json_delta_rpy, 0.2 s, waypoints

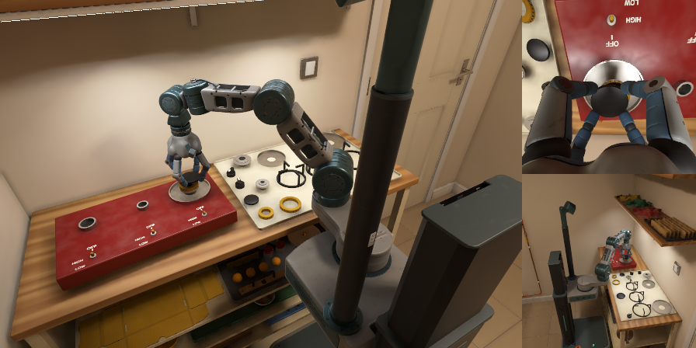R 529 332 130, 0 0 -100, 71 71 -1, 59, tips 0 -38 157, 39 0 157, 0 40 157, -38 0 157. Base. Camera -333 493 711, 74 -36 -57, -46 -89 -3

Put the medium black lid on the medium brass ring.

{"arm": {"position": {"x": 2.9, "y": 8.9, "z": -6.8}, "rotation": {"roll": 0.3, "pitch": -0.4, "yaw": 0.0}, "grip": 0.28, "thumb": {"thumb_x": 0.0, "thumb_y": 17.5, "thumb_z": -5.7}, "index": {"index_x": -28.0, "index_y": 2.0, "index_z": -11.0}, "middle": {"middle_x": 0.0, "middle_y": -27.7, "middle_z": -10.8}, "ring": {"ring_x": 28.0, "ring_y": 2.0, "ring_z": -11.0}}}
